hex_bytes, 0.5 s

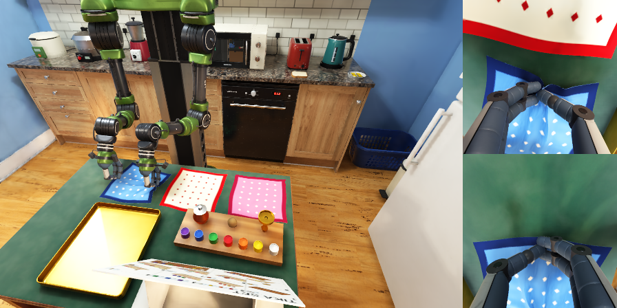R -523 721 723, 0 100 0, 15 0 99, 0, tips 0 -1 138, 12 4 142, -12 4 142. L -339 721 680, 0 100 1, -15 1 -99, 0, tips 0 4 140, 12 -7 143, -12 -8 143. Base. Camera 1534, 0 63 78, 100 0 0

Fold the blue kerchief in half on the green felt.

800800800800800800FBE80072C89880089686A80089D86D8017FC7FD800800800FFF80080A8058007F58078007FE801800800800
